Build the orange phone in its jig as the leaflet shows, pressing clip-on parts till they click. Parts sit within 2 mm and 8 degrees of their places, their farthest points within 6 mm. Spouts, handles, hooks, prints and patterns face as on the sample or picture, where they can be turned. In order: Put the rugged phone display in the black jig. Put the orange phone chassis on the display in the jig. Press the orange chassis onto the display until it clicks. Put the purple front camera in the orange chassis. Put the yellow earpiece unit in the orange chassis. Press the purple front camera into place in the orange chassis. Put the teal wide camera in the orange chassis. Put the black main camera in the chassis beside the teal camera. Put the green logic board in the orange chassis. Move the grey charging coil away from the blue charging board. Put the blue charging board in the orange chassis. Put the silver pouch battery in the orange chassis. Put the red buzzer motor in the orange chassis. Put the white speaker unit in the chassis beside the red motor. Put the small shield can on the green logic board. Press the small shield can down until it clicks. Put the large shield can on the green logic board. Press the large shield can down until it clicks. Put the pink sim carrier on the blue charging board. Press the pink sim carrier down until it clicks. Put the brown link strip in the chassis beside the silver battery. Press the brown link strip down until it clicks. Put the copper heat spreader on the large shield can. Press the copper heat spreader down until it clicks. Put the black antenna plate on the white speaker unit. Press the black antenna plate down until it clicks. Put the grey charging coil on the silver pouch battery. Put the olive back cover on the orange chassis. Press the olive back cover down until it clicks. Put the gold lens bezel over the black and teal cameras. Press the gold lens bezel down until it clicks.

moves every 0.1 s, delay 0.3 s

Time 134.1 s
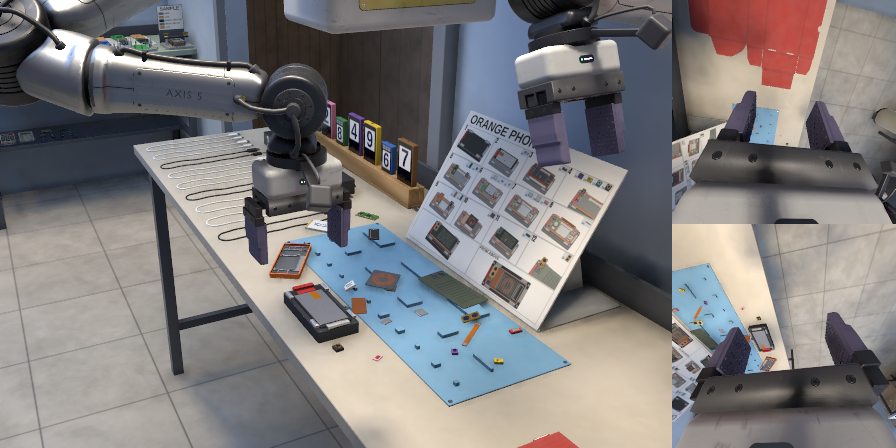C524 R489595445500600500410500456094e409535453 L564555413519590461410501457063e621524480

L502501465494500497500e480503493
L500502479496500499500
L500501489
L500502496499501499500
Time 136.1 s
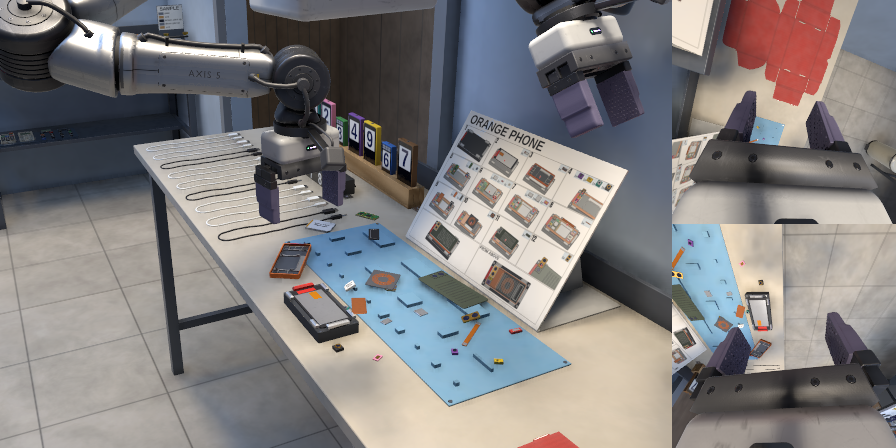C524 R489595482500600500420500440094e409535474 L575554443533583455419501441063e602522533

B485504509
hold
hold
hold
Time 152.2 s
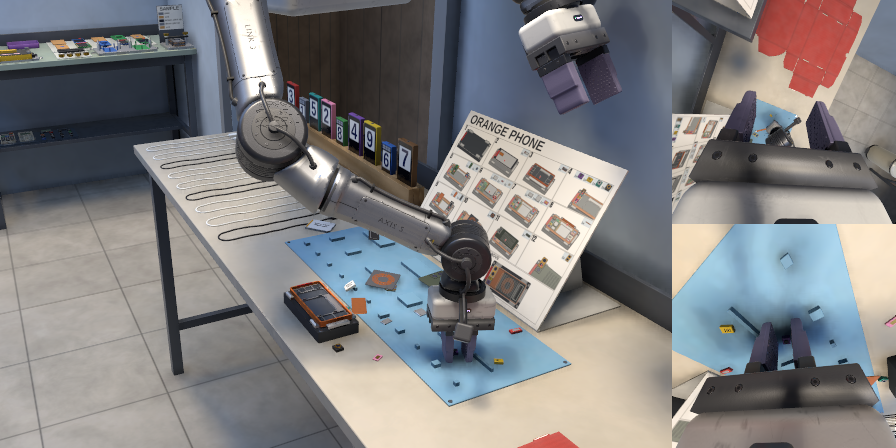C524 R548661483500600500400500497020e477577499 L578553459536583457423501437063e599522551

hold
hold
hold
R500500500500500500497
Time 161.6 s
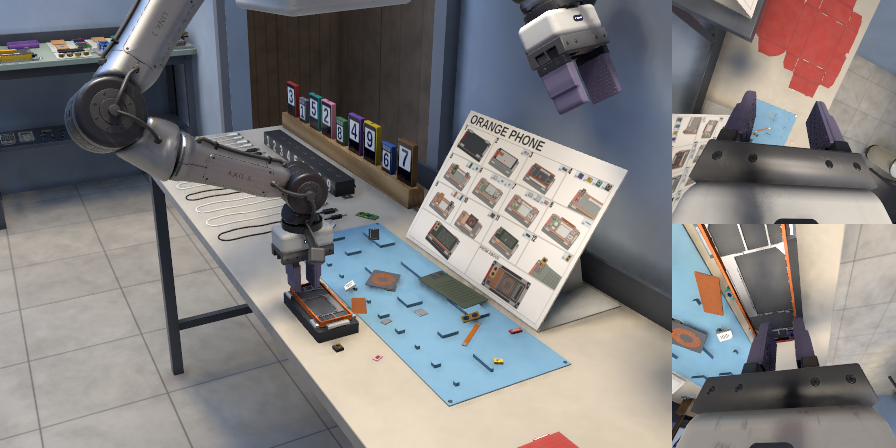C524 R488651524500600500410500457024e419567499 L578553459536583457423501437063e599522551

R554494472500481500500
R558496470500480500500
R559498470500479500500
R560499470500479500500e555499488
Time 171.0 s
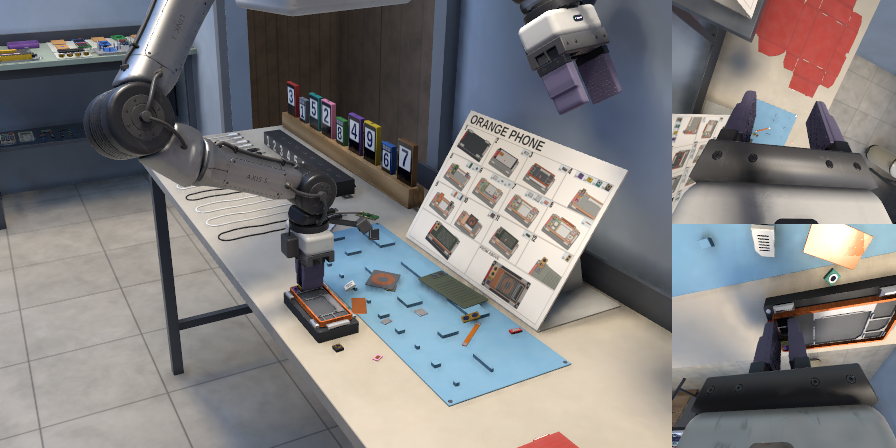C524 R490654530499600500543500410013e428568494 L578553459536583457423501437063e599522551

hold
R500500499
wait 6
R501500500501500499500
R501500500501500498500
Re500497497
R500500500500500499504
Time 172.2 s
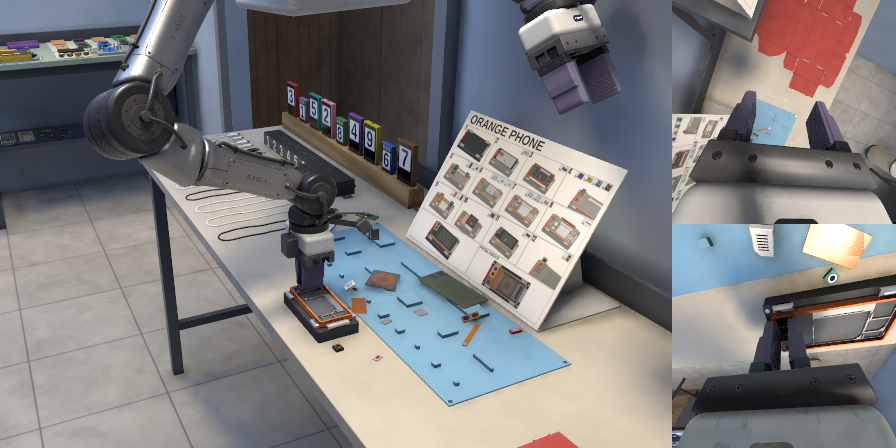C524 R490654530500600500543500410013e428568494 L578553459536583457423501437063e599522551

R500500500500500500500
hold
hold
R501499500
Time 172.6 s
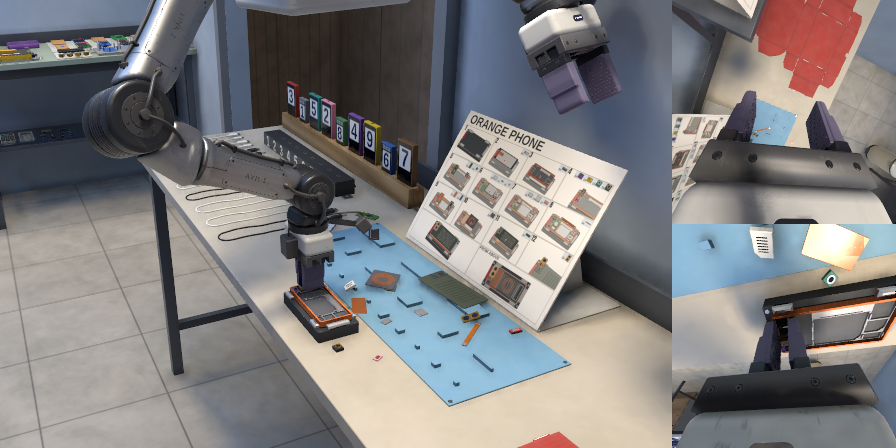C524 R490654530501600500543500410017e428567493 L578553459536583457423501437063e599522551

R501497500
R500495500
R499491500
R500489500500500501500
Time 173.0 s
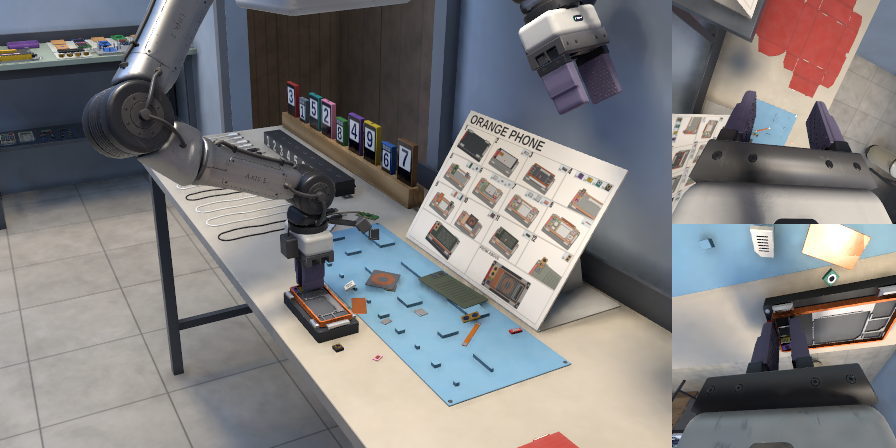C524 R490653530501600500543500410017e428567493 L578553459536583457423501437063e599522551

R500491499
R500495500
hold
hold
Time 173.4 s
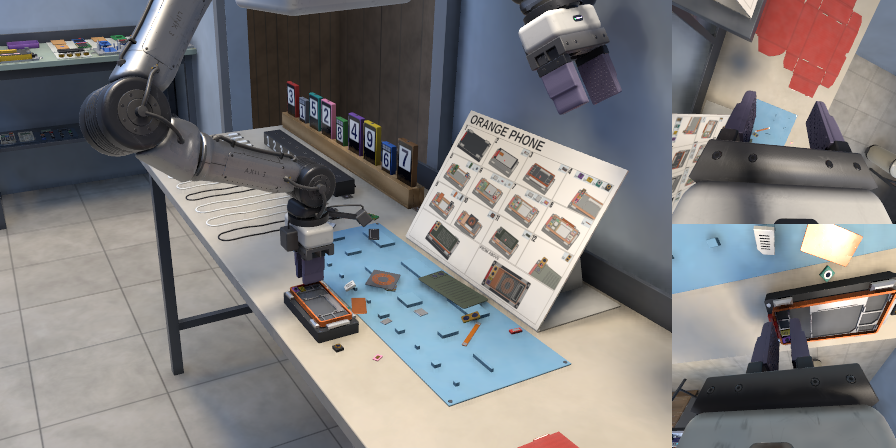C524 R490649530500600501543500410017e427566492 L578553459536583457423501437063e599522551

R500500500
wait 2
R497504497
R494508495500500500483
R492509495
R494508497
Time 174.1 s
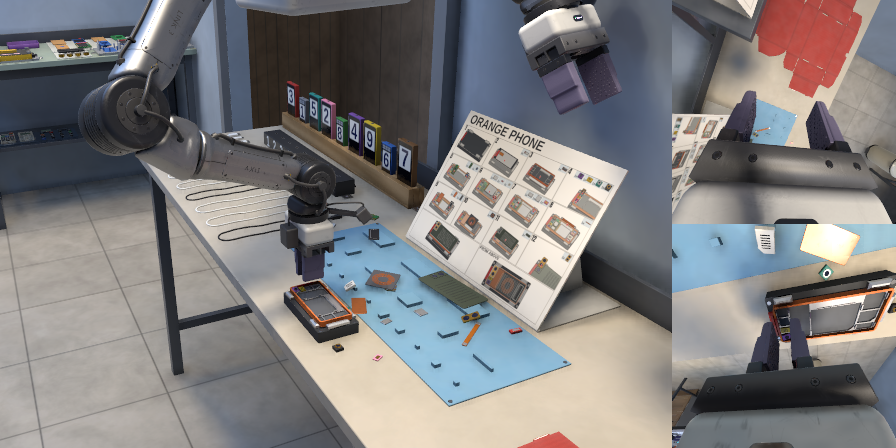C524 R490650530500600501543500410017e427565492 L578553459536583457423501437063e599522551

R497505498
hold
R500501500
R500502500
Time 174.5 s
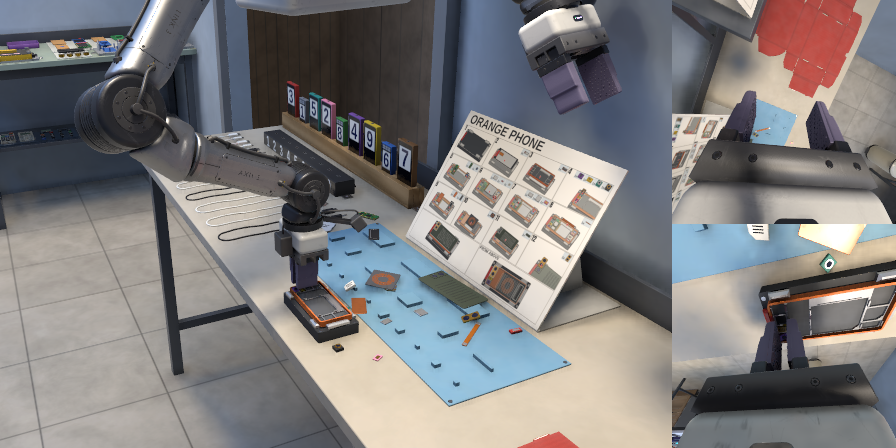C524 R487653528500600501543500410000e426565492 L578553459536583457423501437063e599522551

R501503500
R501503500
hold
R501501499
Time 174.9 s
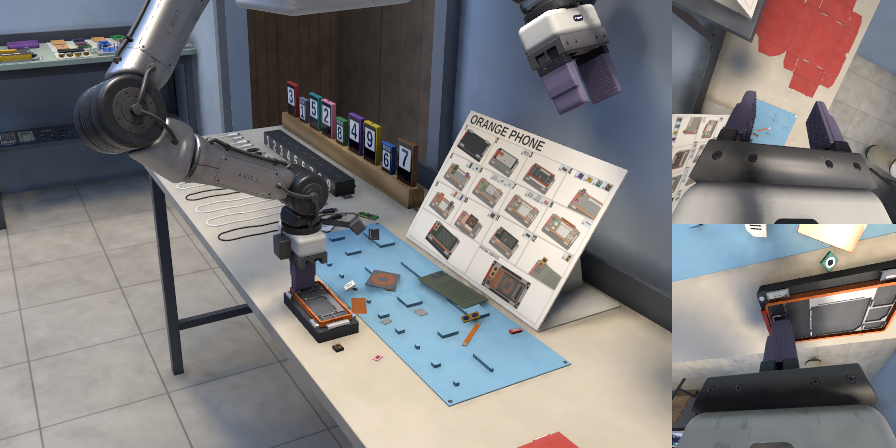C524 R487654528500600501543500410000e426565493 L578553459536583457423501437063e599522551

hold
R501501498
hold
R501501497
hold
R501501498
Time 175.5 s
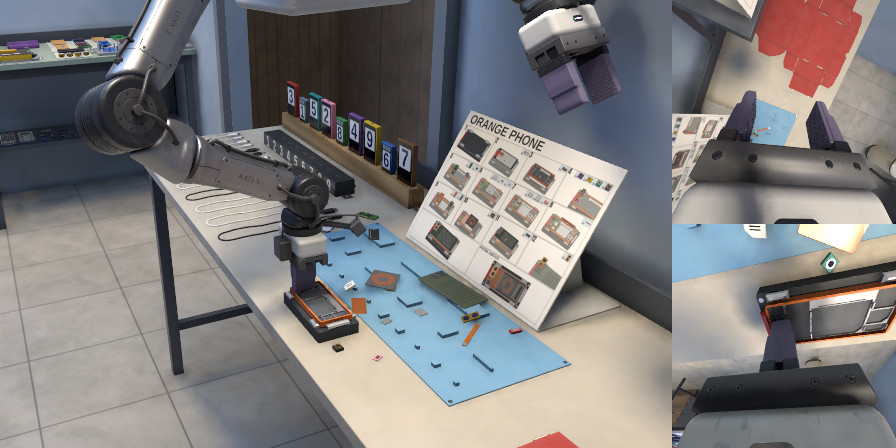C524 R487654528500600501543501410000e426565493 L578553459536583457423501437063e599522551

R501501498499500500500
hold
hold
R501497499
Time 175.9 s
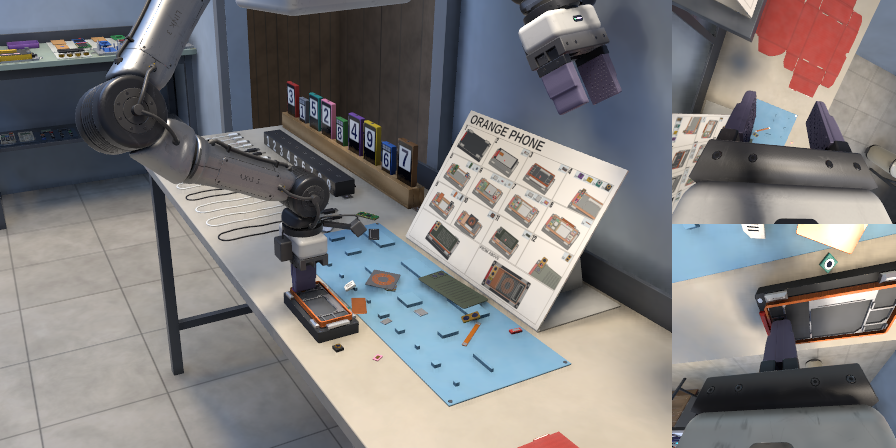C524 R487654527500600501543501410000e426565493 L578553459536583457423501437063e599522551

R502493499500500500524
R502490500
R503490502
R502496502
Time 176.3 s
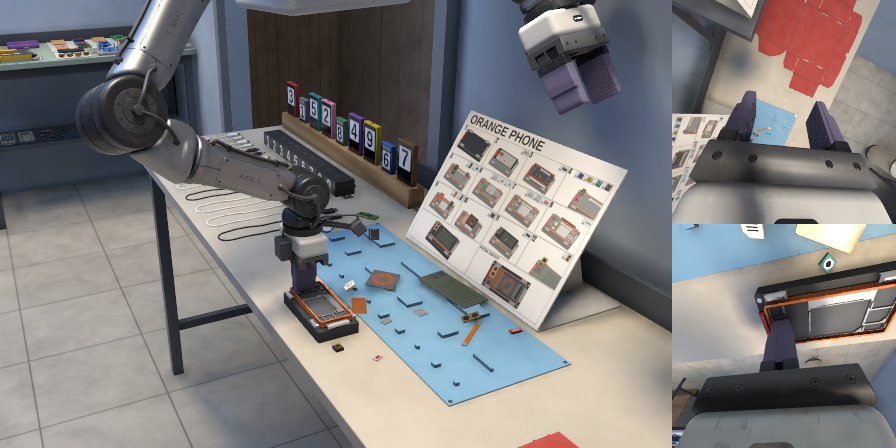C524 R488652527500600500543500410000e426565492 L578553459536583457423501437063e599522551

R501502501
hold
R500501500
hold
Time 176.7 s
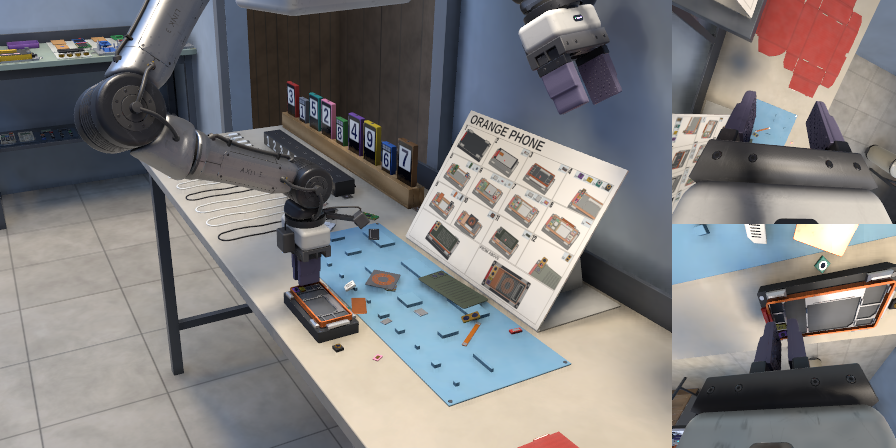C524 R488650528500600500543501410021e426565492 L578553459536583457423501437063e599522551

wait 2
R499502500
R497504500500500500476
R496505501
R496504500
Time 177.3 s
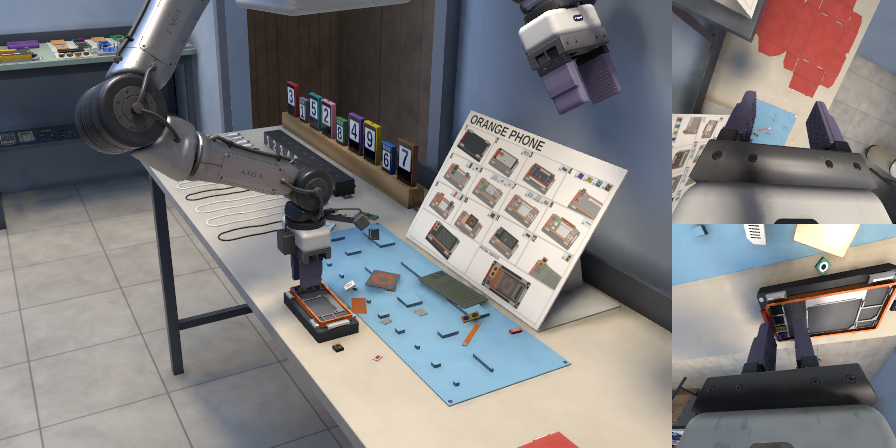C524 R488651528500600500543501410024e426565492 L578553459536583457423501437063e599522551

R498503500
hold
R500501500
R501502500
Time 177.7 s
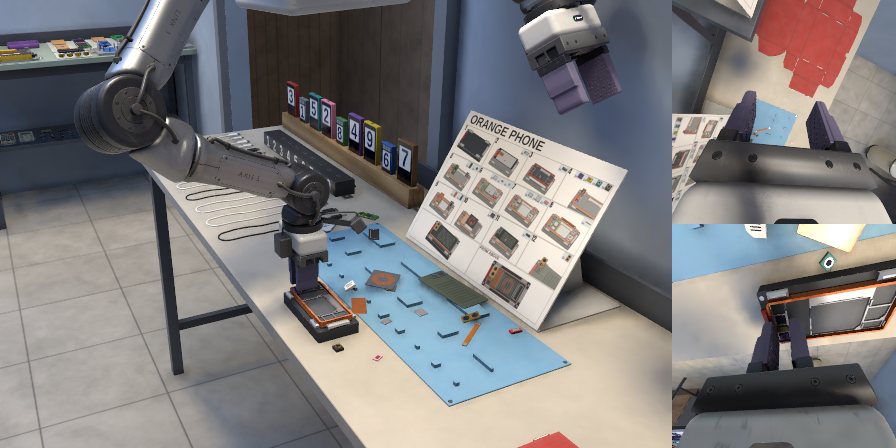C524 R487653528500600500543501410008e426565493 L578553459536583457423501437063e599522551

R500503500
R500503500
R500502500
R501501499
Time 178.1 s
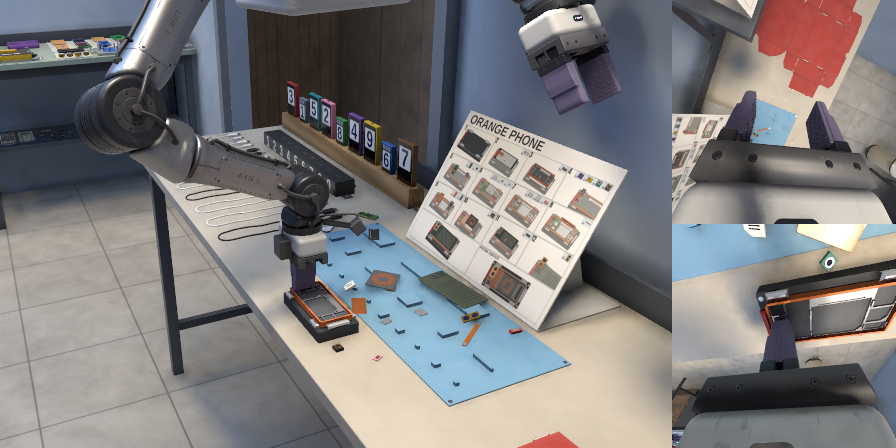C524 R487654528500600501543501410000e426566493 L578553459536583457423501437063e599522551

R501501498
R502501497
R502501496499501499500
hold
R500500499500500500500
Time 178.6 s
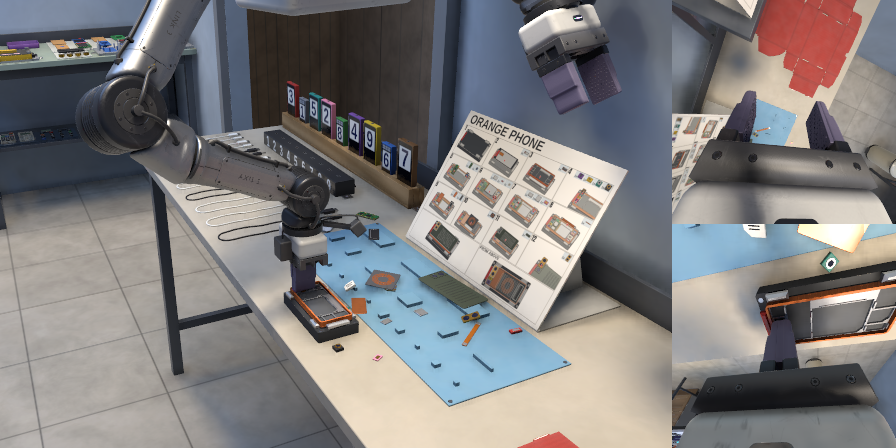C524 R487654527499600501543501410000e426566493 L578553459536583457423501437063e599522551

hold
hold
hold
hold
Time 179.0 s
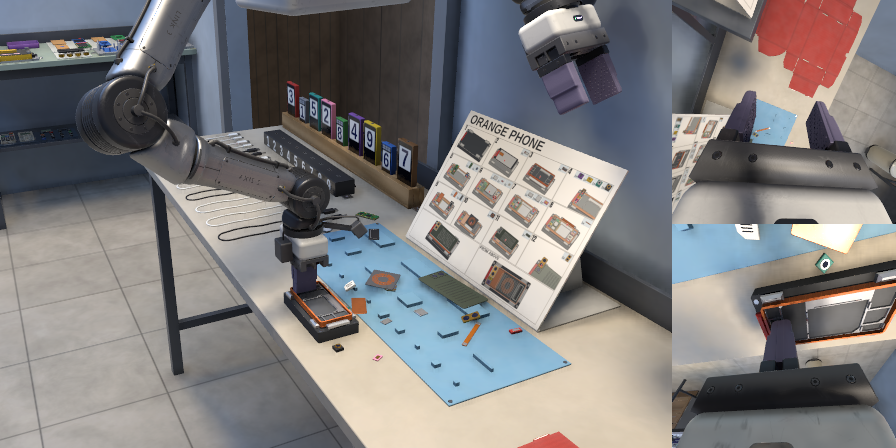C524 R488654527500600500542500409000e426566493 L578553459536583457423501437063e599522551

R500496500
R501492501500500500524
R502489501
R503490501
R502496501
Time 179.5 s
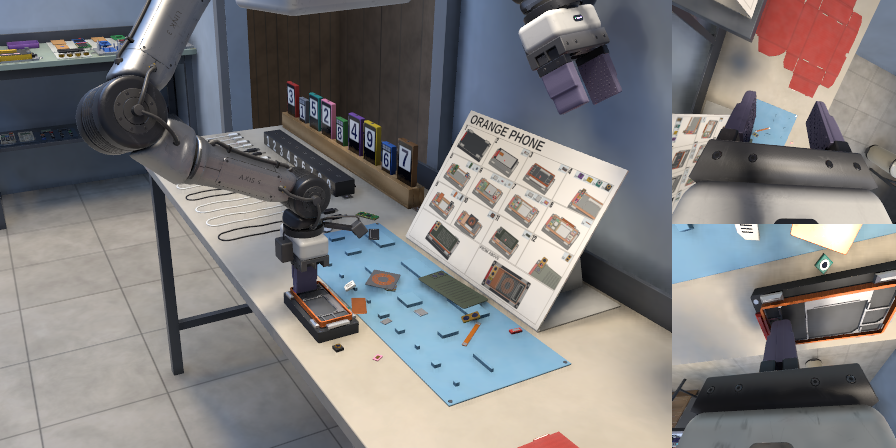C524 R488653527500600500542500409000e426565492 L578553459536583457423501437063e599522551

R501501501
R501503501
hold
hold
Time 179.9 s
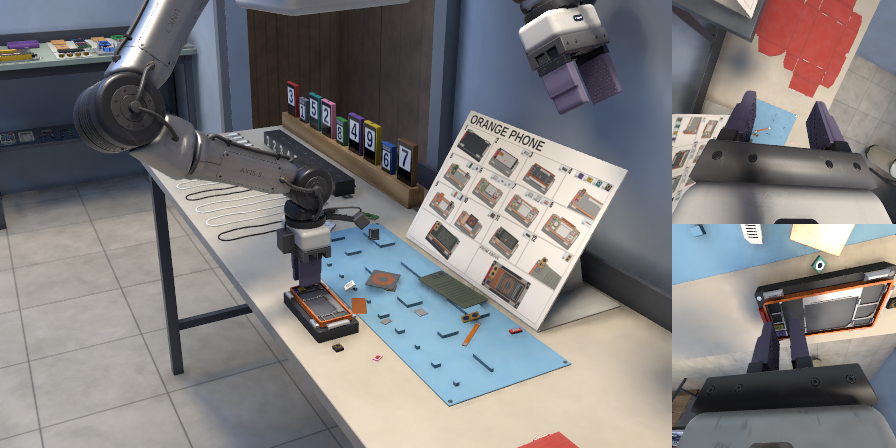C524 R489650527500600500542500409024e426565492 L578553459536583457423501437063e599522551

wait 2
R501499499500502500500
R502498499500506500476
R506497498500515500500
R510495497500523500500e501503503
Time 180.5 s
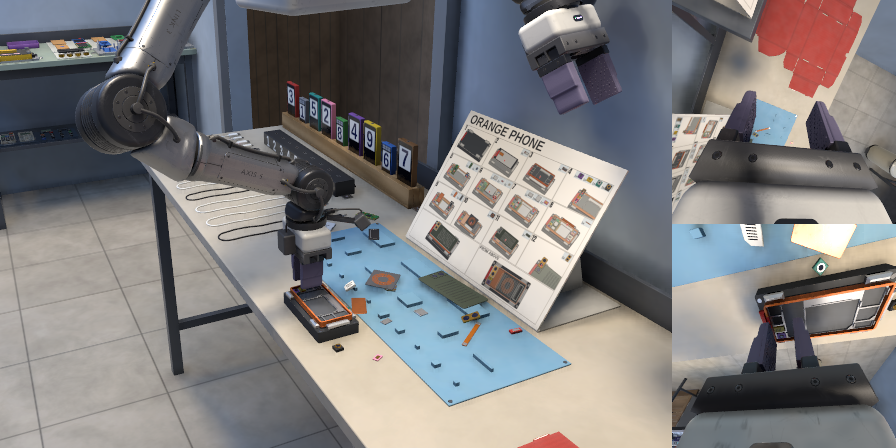C524 R489651527500600500542500409024e426565492 L578553459536583457423501437063e599522551

R513495495500528500500e502505504
R513496494500531500500e501507506
R513498495500532500500
R513499495500532500500
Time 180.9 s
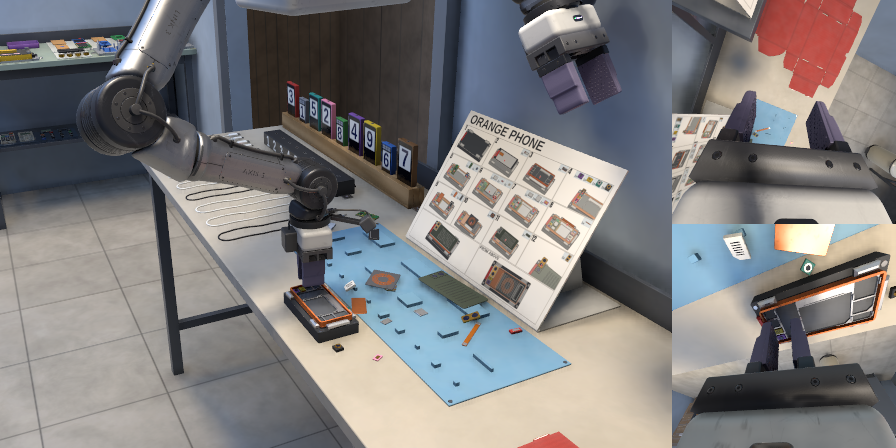C524 R493649525500600500513500401005e427566493 L578553459536583457423501437063e599522551

R514500495500532500500
R513502494500533500500
R513505495500533500500
R513507495500532500500
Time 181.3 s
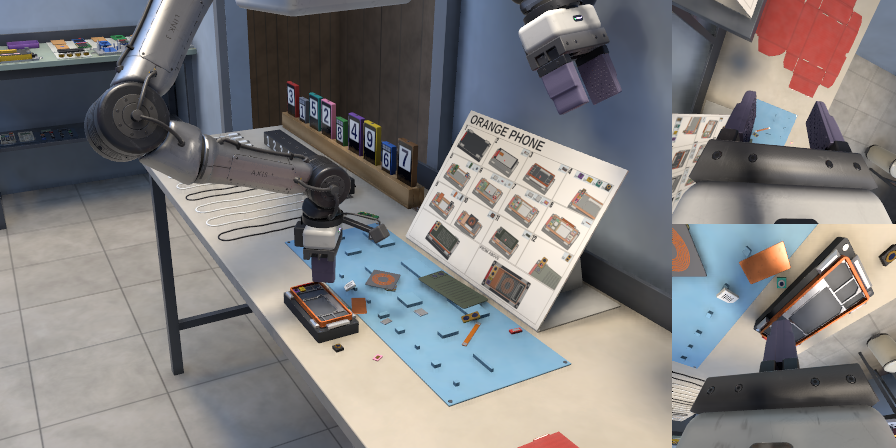C524 R498648523500600500465500406000e427571498 L578553459536583457423501437063e599522551

R514508495500531500500e507512513
R513509495500529500500e507511512
R510507496499524500500e506509511
R507506498499518500500
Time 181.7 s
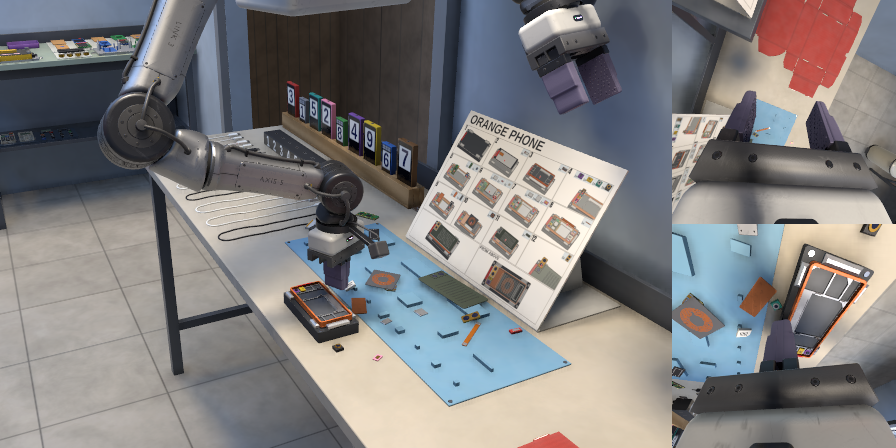C524 R504651521500600501426500433000e429576504 L578553459536583457423501437063e599522551

R504504499500511500500
R503501499500505500500
R501500499
hold
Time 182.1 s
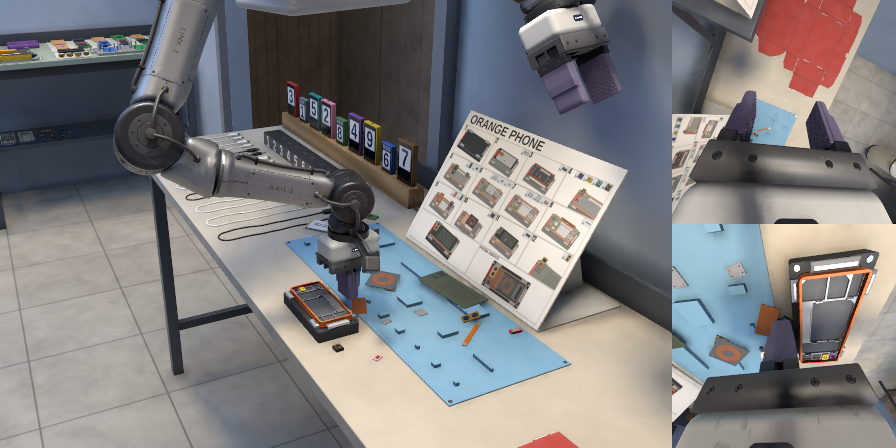C524 R507654520500600500410500456000e432579507 L578553459536583457423501437063e599522551

hold
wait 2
R500502500
R500504500
R500508500
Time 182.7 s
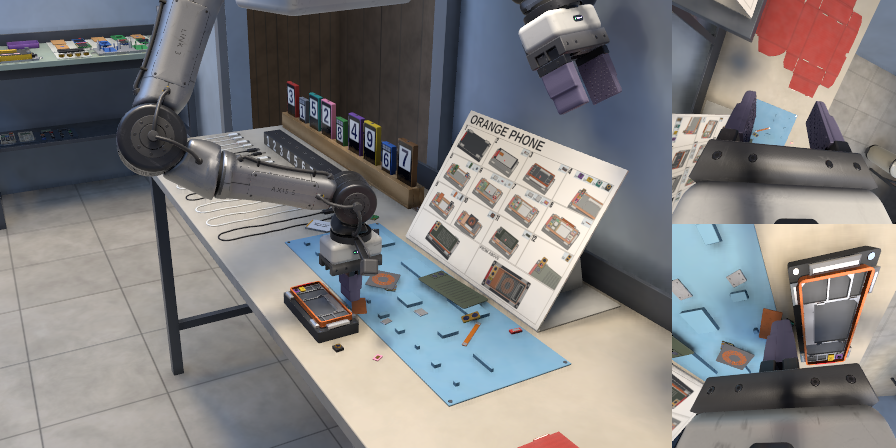C524 R507654519500600500410500457000e432579508 L578553459536583457423501437063e599522551

R500511500
R500513501
R500512501
R500508500
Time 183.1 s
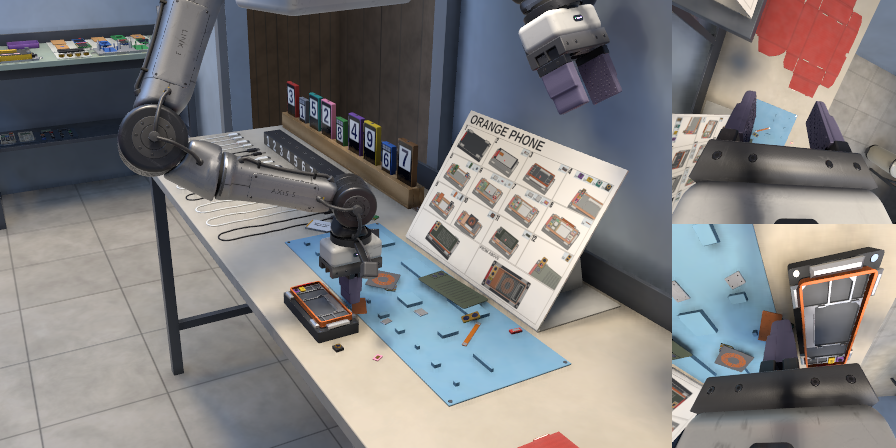C524 R507657519500600500410500457000e433580508 L578553459536583457423501437063e599522551

R499505500
R498502503
R496502506
R494502511
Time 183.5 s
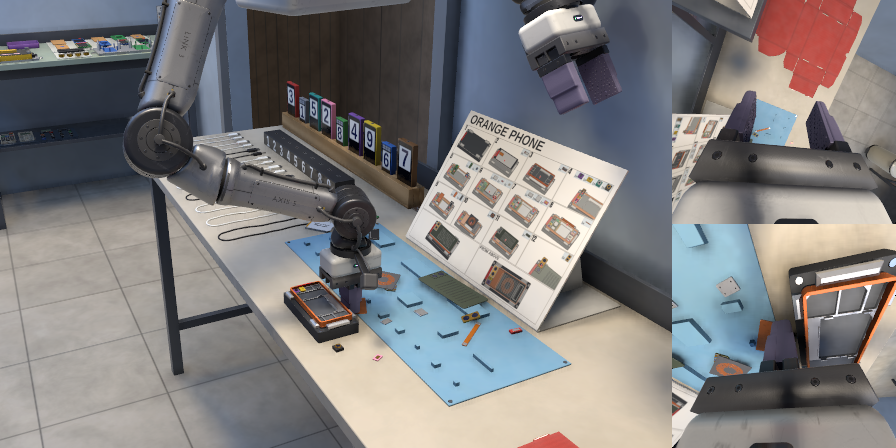C524 R508660519500600500410500457000e434581510 L578553459536583457423501437063e599522551

R491502515
R491502517
R491502517
R491502517
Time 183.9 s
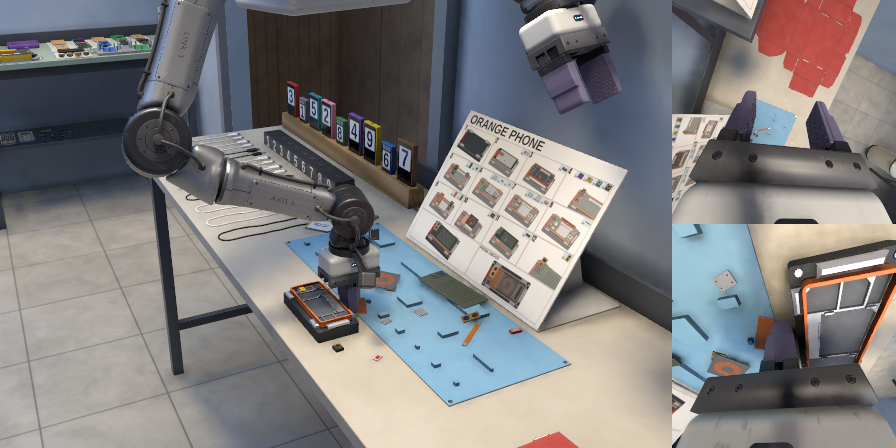C524 R506660522500600500410500457000e432581511 L578553459536583457423501437063e599522551

R491502517
R491502517
R492502516
R492502516e495500504
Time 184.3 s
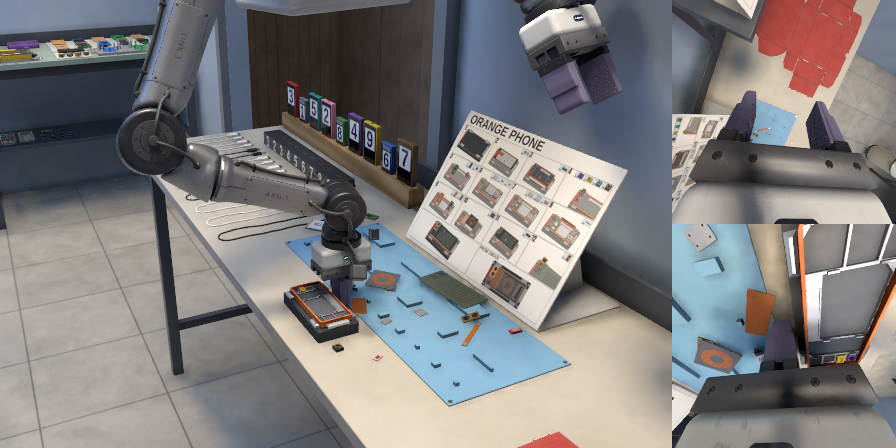C524 R503660529500600500410500457000e429582515 L578553459536583457423501437063e599522551

R492502515
R493502513
R494502510
R496502507
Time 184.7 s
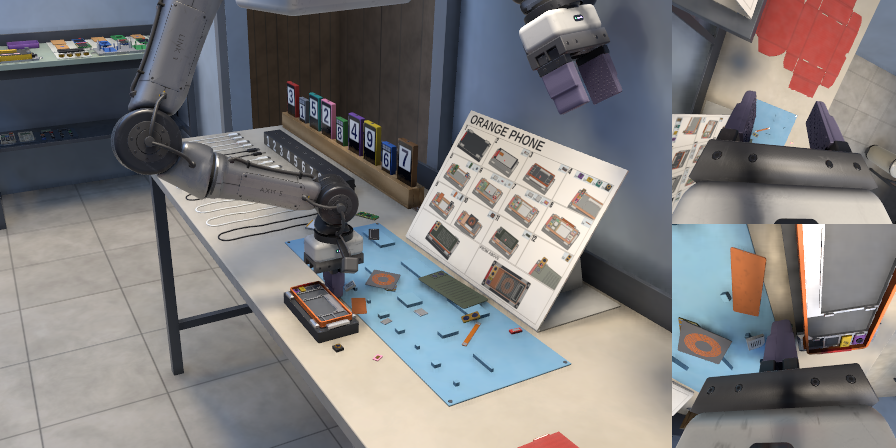C524 R499660536500600500410500457000e427582517 L578553459536583457423501437063e599522551

hold
hold
hold
R500500501
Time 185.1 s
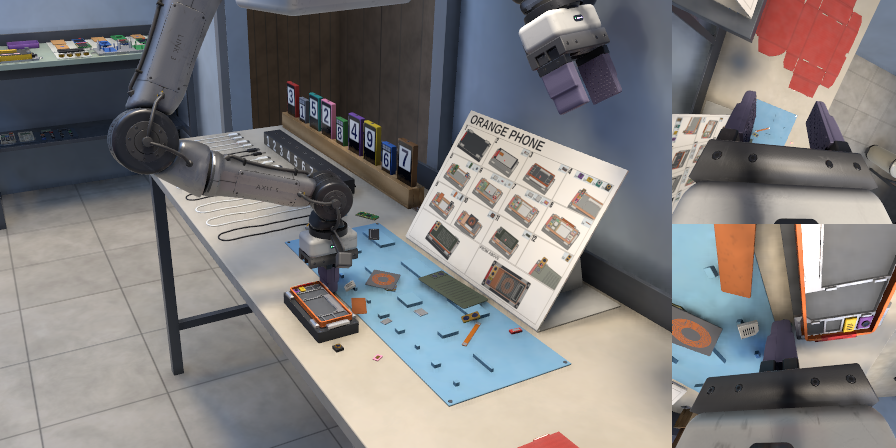C524 R498660539500600500410500457000e426582518 L578553459536583457423501437063e599522551

R500498501
R500492500
R500486499
R500484499500503500500
R500484500500506500522
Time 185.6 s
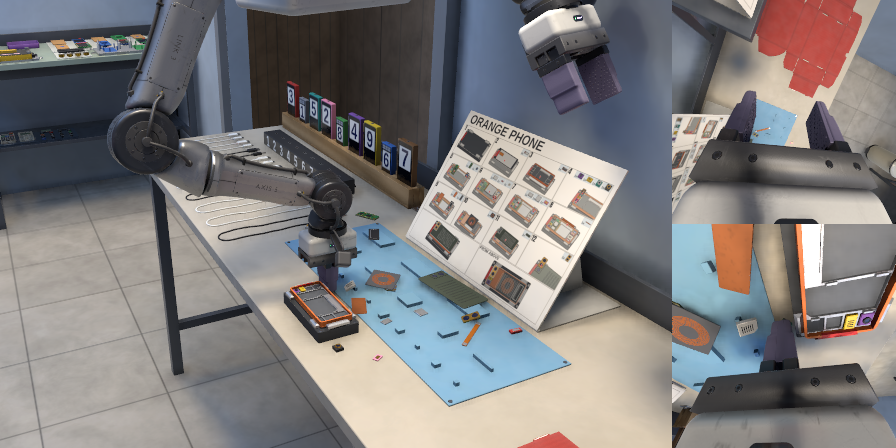C524 R498660539500600500410500457000e425582518 L578553459536583457423501437063e599522551

R499486501500514500500
R498489502500522500500
R498493503500527500500e491502514
R498496503500530500500e492503516
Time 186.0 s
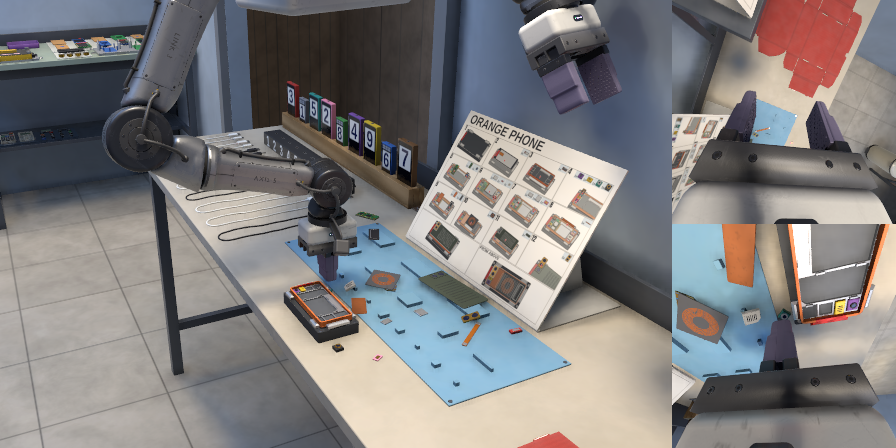C524 R498653539500600500407500463000e423581519 L578553459536583457423501437063e599522551

R498499502500530500500
R498500502500528500500
R499500502500523500500
R499500501500517500500
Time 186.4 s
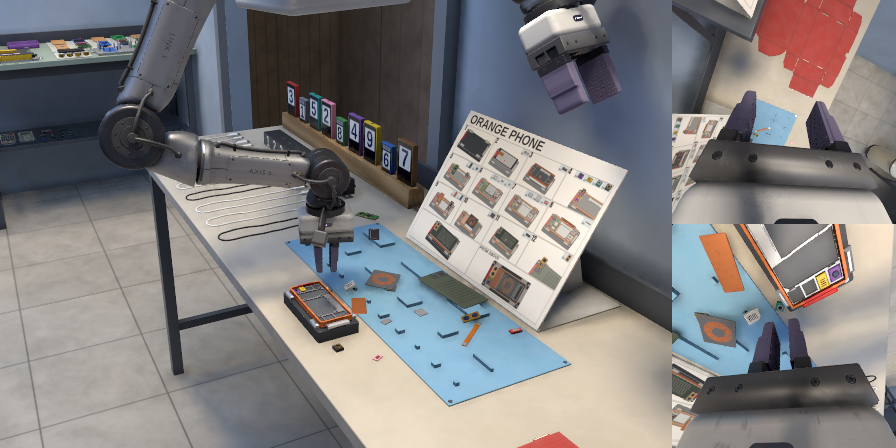C524 R497650540500600500400500508022e419582526 L578553459536583457423501437063e599522551

R499500501500510500500
R499500500499505500500
R500500500
hold
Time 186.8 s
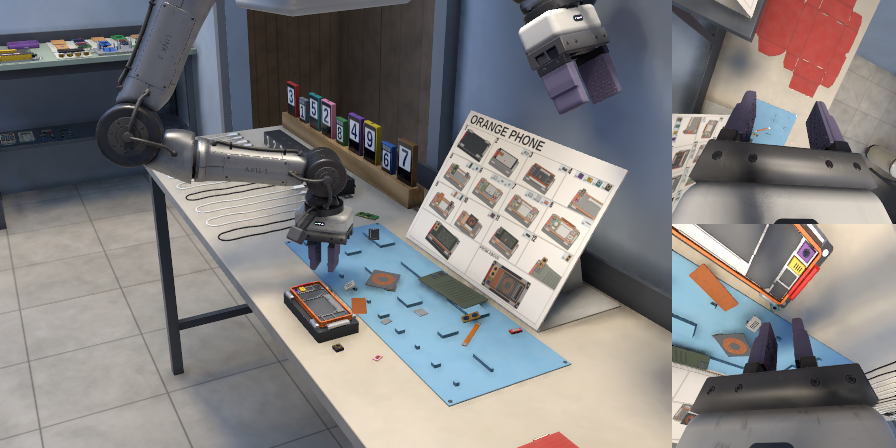C524 R496650541500600501406500533022e418583532 L578553459536583457423501437063e599522551

hold
hold
R502504500
R504508500500498500500
R507512501500497500500
